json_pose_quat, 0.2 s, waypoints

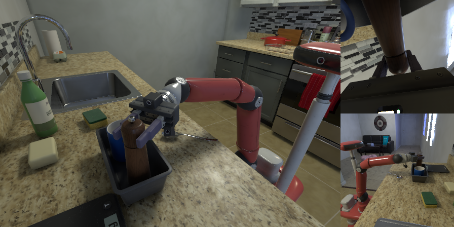R 658 121 1064, 82 57 -7, -57 82 0, 47. Camera 724 410 1279, -42 -76 -49, -88 48 0
{"arm": {"position": [0.658, 0.121, 1.064], "rotation": [0.649, -0.220, 0.699, 0.205], "gripper": 0.047}}

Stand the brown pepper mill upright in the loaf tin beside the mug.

{"arm": {"position": [0.658, 0.122, 1.056], "rotation": [0.648, -0.220, 0.700, 0.205], "gripper": 0.037}}
